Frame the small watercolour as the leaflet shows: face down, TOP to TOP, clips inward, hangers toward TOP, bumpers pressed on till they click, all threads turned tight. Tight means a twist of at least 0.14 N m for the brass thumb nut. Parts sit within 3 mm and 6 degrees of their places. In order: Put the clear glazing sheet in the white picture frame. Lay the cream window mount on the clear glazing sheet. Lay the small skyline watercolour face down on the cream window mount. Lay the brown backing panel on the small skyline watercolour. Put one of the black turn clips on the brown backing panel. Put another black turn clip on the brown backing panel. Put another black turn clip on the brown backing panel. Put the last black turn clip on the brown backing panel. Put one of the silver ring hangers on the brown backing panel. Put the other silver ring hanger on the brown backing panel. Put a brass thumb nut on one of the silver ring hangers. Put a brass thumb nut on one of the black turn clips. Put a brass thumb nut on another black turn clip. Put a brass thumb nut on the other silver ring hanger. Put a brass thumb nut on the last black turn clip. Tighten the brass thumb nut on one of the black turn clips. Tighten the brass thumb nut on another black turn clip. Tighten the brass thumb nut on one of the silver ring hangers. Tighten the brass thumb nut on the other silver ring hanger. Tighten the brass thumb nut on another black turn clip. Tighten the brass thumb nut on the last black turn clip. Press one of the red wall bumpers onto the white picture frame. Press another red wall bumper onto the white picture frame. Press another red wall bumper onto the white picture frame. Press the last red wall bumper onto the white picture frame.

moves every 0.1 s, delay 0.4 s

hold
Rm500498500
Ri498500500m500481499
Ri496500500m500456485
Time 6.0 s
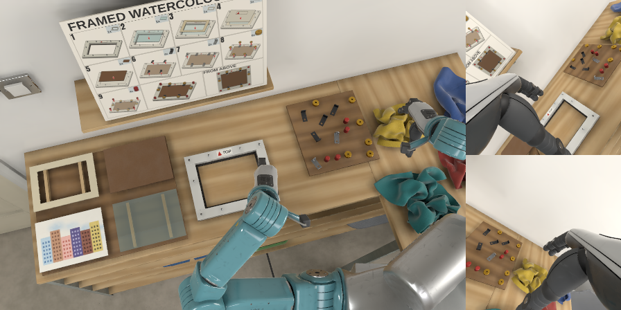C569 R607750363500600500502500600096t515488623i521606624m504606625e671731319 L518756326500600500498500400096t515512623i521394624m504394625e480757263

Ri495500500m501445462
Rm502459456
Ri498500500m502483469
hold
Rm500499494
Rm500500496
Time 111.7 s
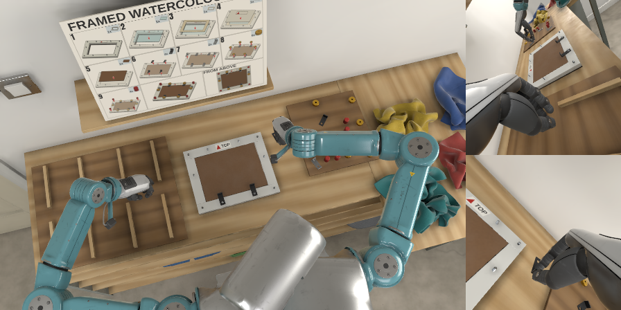C569 R531819387501600500472501596000t515540624i517553625m506544564e614759351 L431812340500600500419500442005t515463625i524443625m506443626e391768260

R478505497500503500500
R490503499
R497501499501501500500
hold
hold
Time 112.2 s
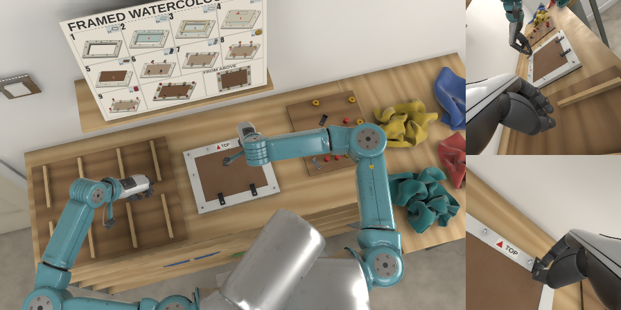C569 R506820383500600500487500599000t515541624i517554625m506545563e583759358 L431812340500600500419500442005t515463625i524443625m506443626e391768260

R501502497504496501500
R501504494508494502500
R501504495507495501500
R501503499
R500502502
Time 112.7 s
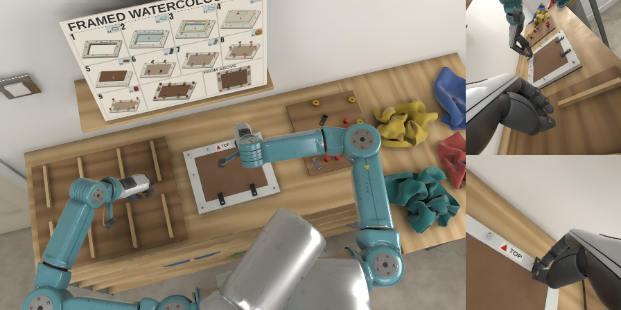C569 R504820383500600501488499599000t515541624i517554625m506545563e580760358 L431812340500600500419500442005t515463625i524443625m506443626e391768260

R501502502
R501503502
R501503502
R500504501
R500504500
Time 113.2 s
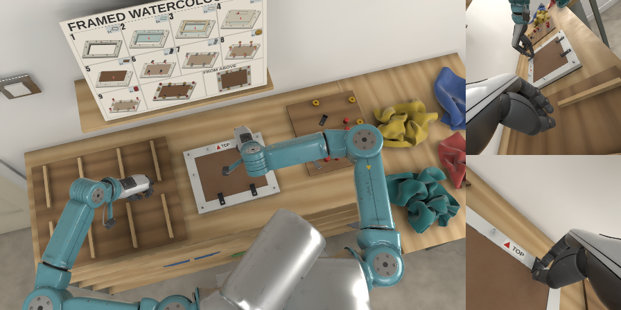C569 R505822382499600509482491598000t515541624i517554625m506545563e582761358 L431812340500600500419500442005t515463625i524443625m506443626e391768259

R500505499
R500505499
hold
R499501500
hold
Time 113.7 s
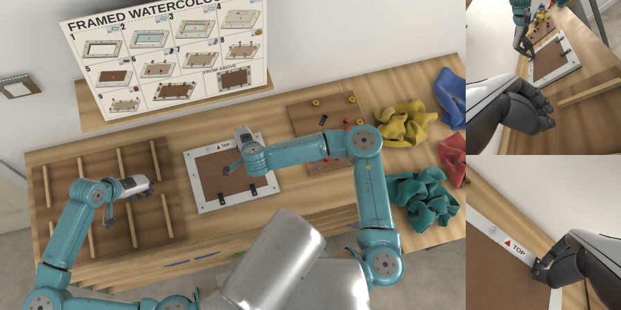C569 R505824383499600509482491598000t515541624i517554625m506545563e582762358 L431812339500600500419500442005t515463625i524443625m506443626e391768259

R500500500
Rt502507498i501493498
Rt501502499i500498499
Rt500499500i500501500
Rt500499500
Rt500498500i500502500
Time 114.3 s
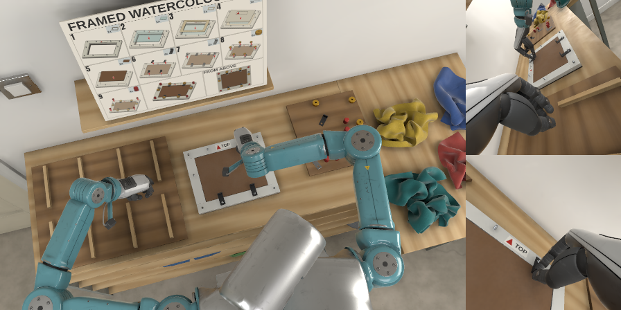C569 R505825382499600509482491598000t515541624i517554625m506545563e582763358 L431812340500600500419500442005t515463625i524443625m506443626e391768260

Rt500498500i500502500
Rt500494500i499506500m500500502
Rt500494500i499505500m500500504
Rm500500505
Rm500497505
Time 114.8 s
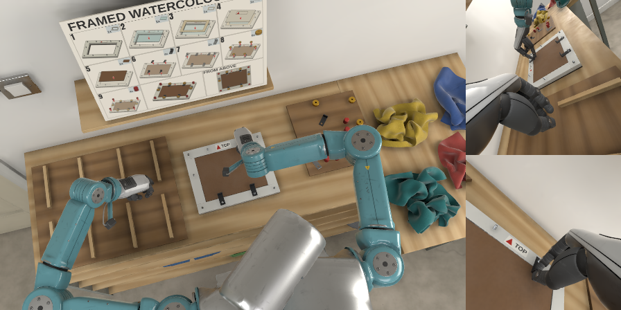C569 R505825382499600509482491598000t515539624i517556626m506545563e582763358 L431812340500600500419500442005t515463625i524443625m506443626e391768260

Rt500499500m500498505
R500497500i499500500m500501504
R501493501500499500500m500501504
R508487504499493500500
R518483508497486500500e532486498
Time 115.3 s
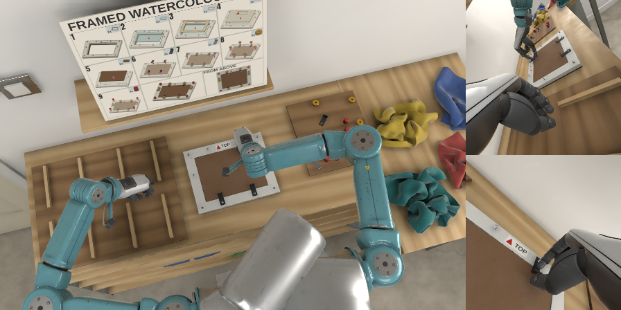C569 R505825382499600509482491598005t515533624i516561626m506544568e582763358 L431812340500600500419500442005t515463625i524443625m506443626e391768260

R529488513495474499500m500500501e550486494
R536496516494464497500e555487490
R538500517494462496500e549490488
R535500516495464496500
R532499515496466496500
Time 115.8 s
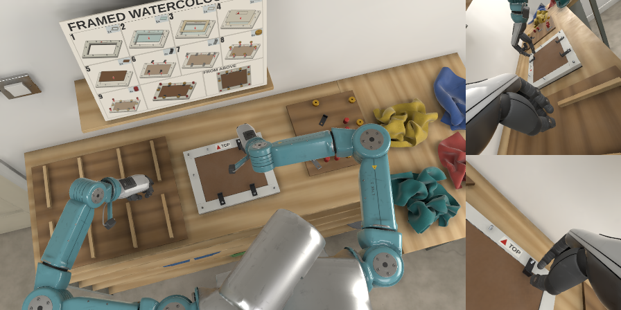C569 R508820384498600507472493596005t515532624i515562626m506543574e589760358 L431812340500600500419500442005t515463625i524443625m506443626e391768259

R532499515496466496500
R532500515497466495500
R532501515498465495500e503519500
R536501515498461493500e495521503
R542501517499455492500
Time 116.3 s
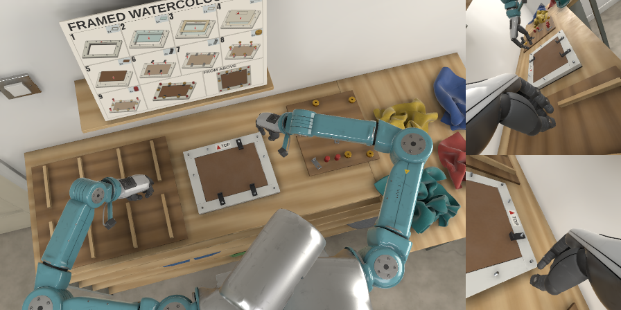C569 R527819392504600498421505561005t515532624i515562626m506544574e611756352 L431812339500600500419500442005t515463625i524443625m506443626e391768259

R545501518501451491500
R547501519503449491500
R549500519504449491500
R549500518505449491500e480491504
R542502516506456493500e487491503
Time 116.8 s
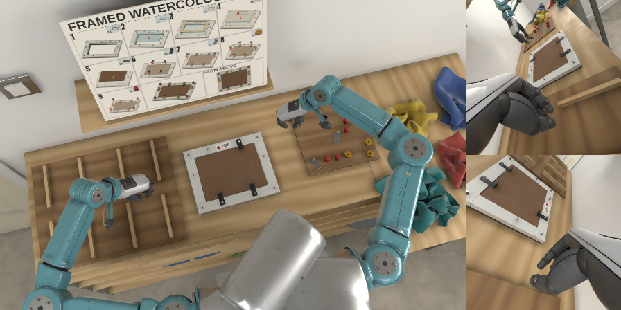C569 R546819400516599501401516497005t515532624i515562626m506544574e611764353 L431812340500600500419500442005t515463625i524443625m506443626e391768260

R529506511505470495500e494497502
R516509506503483496500
R507506503
hold
hold
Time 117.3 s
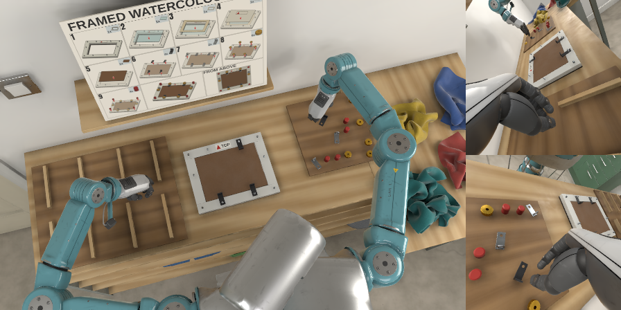C569 R571819410517595525442530425005t515532624i515562626m506544574e602763356 L431812340500600500419500442005t515463625i524443625m506443626e391768260

hold
R500505500
R500511500
R500513501
R500510501t500502500i500497500
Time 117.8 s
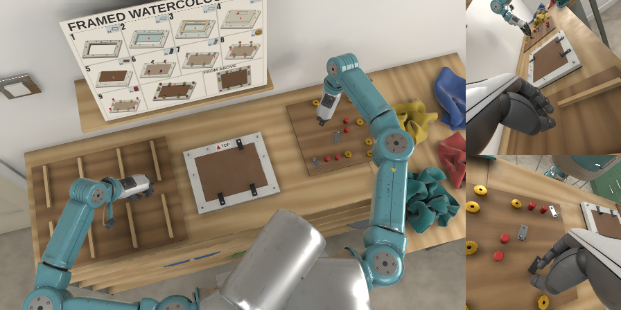C569 R575822412516594530454534418005t515532624i515562626m506544574e601764356 L431812340500600500419500442005t515463625i524443625m506443626e391768259

R500505500t500504500i501494500
Rt500504500
Rt500504500i501494500
Rt500504500i501494500
Rt500504500
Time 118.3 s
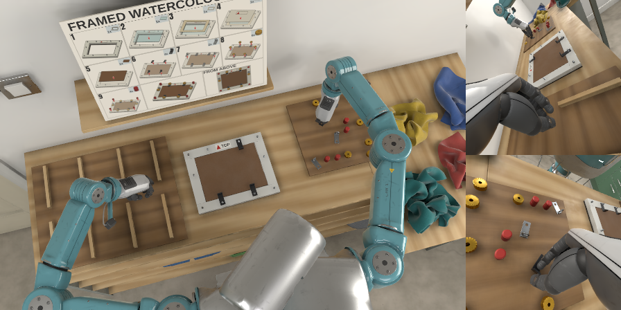C569 R575826412516594530454534418004t515533624i515560626m506544574e600766356 L431812340500600500419500442005t515463625i524443625m506443626e391768260

Rt500504500
Rt500502499i500496498
R500498500t501506497i501492497m500500498
R498488499t501510496i502489496m500500497
R492477497500504500500t501507498i501494498m500500497
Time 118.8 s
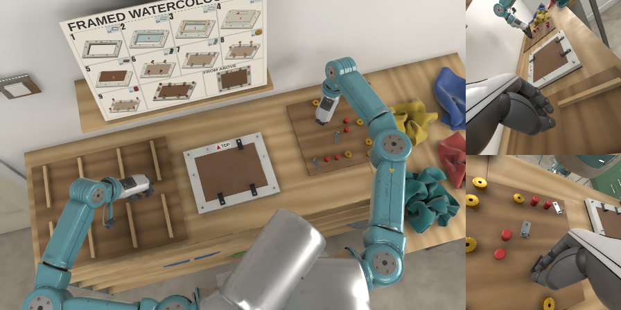C569 R575826412516594530454534418000t515538625i517553626m506544574e600766356 L431812339500600500419500442005t515463625i524443625m506443626e391768260

R476479492499516501500t500504499m500500497
R459488486497530502500t501505498i501494497m500500497e500494499
R445496481496541504500t501507497i501492497m500500497e501497500
R438498479496547506500t501508497i501491497m500500497e505499499
R435500477497549507500m500500497e507500498
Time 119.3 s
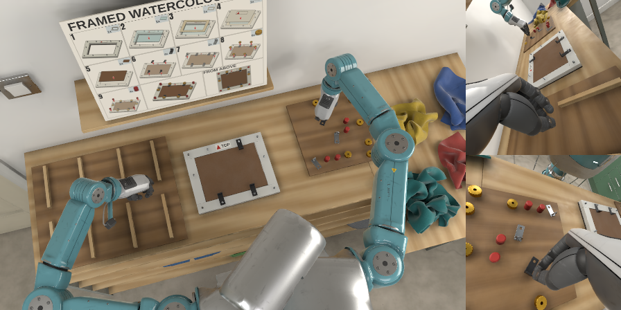C569 R573820411518594529450534420000t515540624i517549625m506544571e601764356 L431812340500600500419500442005t515463625i524443625m506443626e391768260

R436500477498549508500m500500497e507498498
R440500477499547508500t501502500i500497499m500500497e503494499
R444500478500544508500i501498499m500501499e498491500
R447500480501541507500m500500501e489488502
R450500481502539507500m500500502e481484503
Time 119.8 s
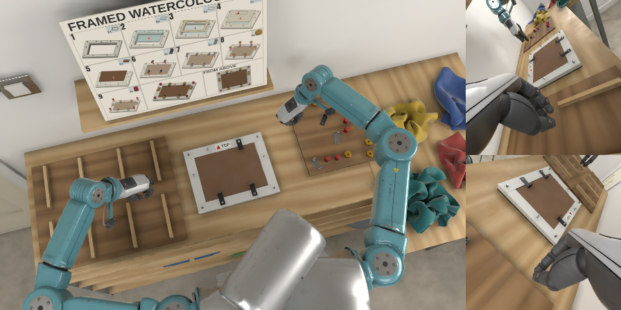C569 R543819400524597506406525478000t514540623i517549625m506544566e602762356 L431812340500600500419500442005t515463625i524443625m506443626e391768260

R452500481503537506500t501503499m500500502e474489504
R451500480504538505500m500500502e465505505
R449500480505539505500e455520505
R448500480505541504500e443519501
R447500479505541503500e430510495
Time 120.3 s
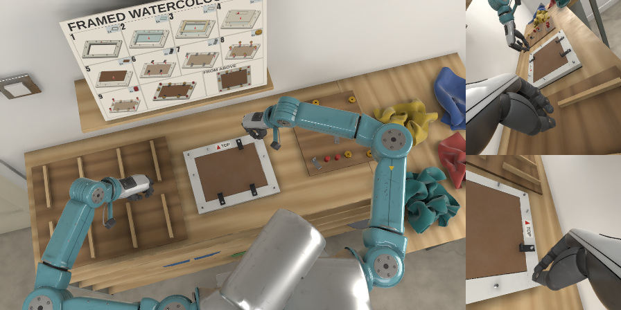C569 R514819389512599493415514550000t515539624i517550625m506544566e598756356 L431812340500600500419500442005t515463625i524443625m506443626e391768260

R453501481506536502500e430504488
R466504486505526501500e447504487
R481505492503516501500
R493504497
hold
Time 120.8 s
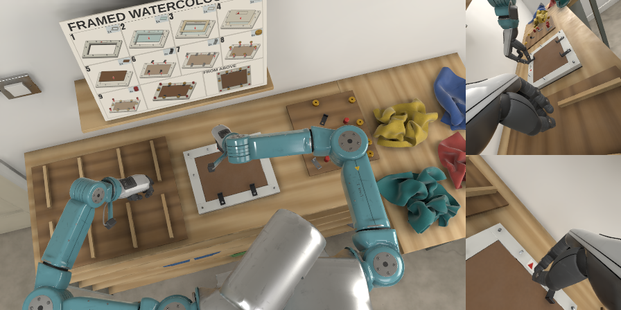C569 R487819379501600497468503595000t515539624i518550625m506544568e572762357 L431812340500600500419500442005t515463625i524443625m506443626e391768260

R500500500500500500500
hold
hold
R512500505499490499500t500502499i500498499m500500501
R527500511499479498500t500498500i499504501m500500503
R542499517498469497500t500493500i498510501m500500505
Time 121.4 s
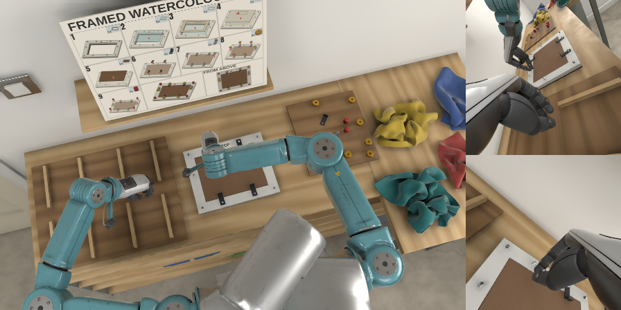C569 R480820376500600500487500599000t515539624i518550625m506544568e556763353 L431812339500600500419500442005t515463625i524443625m506443626e391768260

R550499520497461496500t500492500i498512500m500500505e571494509
R553499521498457495500m500500504e570494503
R554499521499457495500i499504500e562493497
R552500520499459495500e551496494
R550498520500461496500e542500492
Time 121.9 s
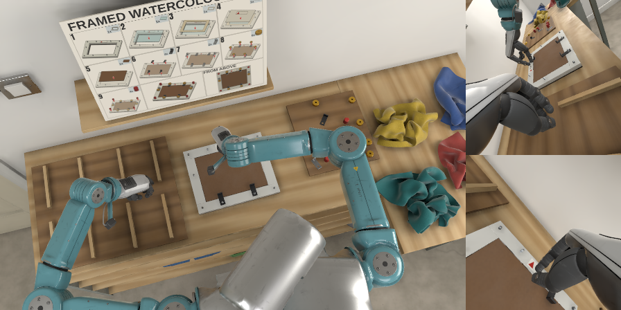C569 R492820381504600499455503589000t515535624i516556626m506544572e571763357 L431812340500600500419500442005t515463625i524443625m506443626e391768260

R550499519501461496500t500500501
R550499519502460496500
R551500519503459495500
R554500520504457495500
R557499521504455496500
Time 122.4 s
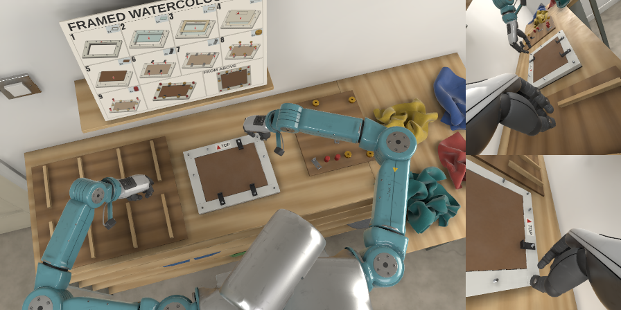C569 R520820391512599505407510535007t515531624i515563626m506544574e601760356 L431812339500600500419500442005t515463625i524443625m506443626e391768259

R560499522505453497500
R561500522506452497500t500501500
R559500521506454498500
R554500519505459498500
R539504514503469499500
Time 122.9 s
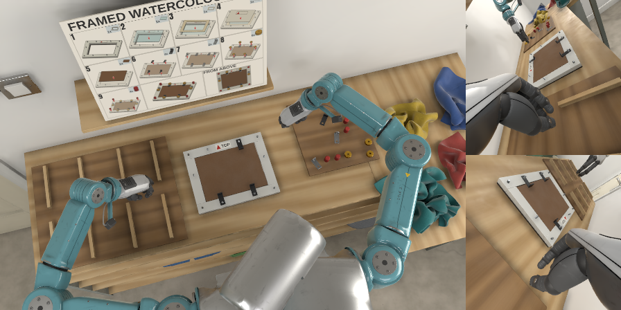C569 R549819402509597520409517461007t515531625i515563626m506544574e611766352 L431812339500600500419500442005t515463625i524443625m506443626e391768259

R523509508502481499500
R510509504501491498500
R504505502
hold
hold
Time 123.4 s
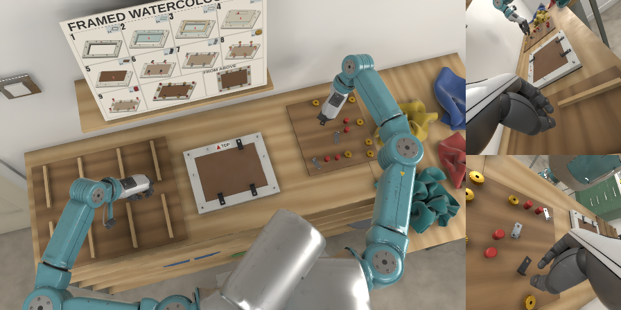C569 R574820412491595529455522414006t515532625i515563626m506544574e607767354 L431812340500600500419500442005t515463625i524443625m506443626e391768259

R499506500
R499511501501501500500
R500513501
R501510500
R500506500
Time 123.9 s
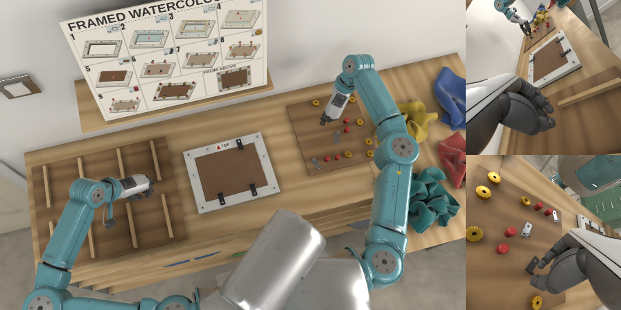C569 R576822413491595530459524412006t515532625i515563626m506544574e605768355 L431812340500600500419500442005t515463625i524443625m506443626e391768259

R500502500
Rt500503500i500498500
Rt501506500i501496500
Ri501496500
Rt500506500i500496500
Rt500505500i500496501
